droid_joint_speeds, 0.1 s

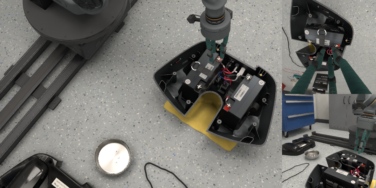R joints 26 -52 42 94 -28 42 -23, 626 83 257, 20 -9 -98, -75 63 -21, 31. Torso joints 124. Camera 842 -547 1529, -26 25 -93, 81 59 -6

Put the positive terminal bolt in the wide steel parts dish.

[-0.07, 0.12, 0.22, -0.21, 0.31, -0.07, 0.41, 0.75, 0.000]
